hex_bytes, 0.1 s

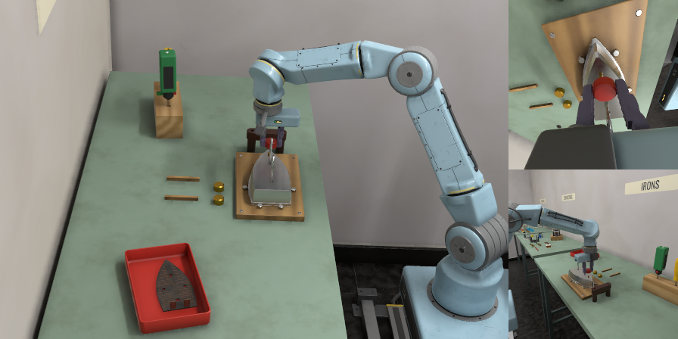R 92 1063 1691, 0 100 0, 100 0 3, 29. Base. Camera 1165, 3 56 83, 100 -6 0

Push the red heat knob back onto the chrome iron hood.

7F87F484C800800800FFF800800800
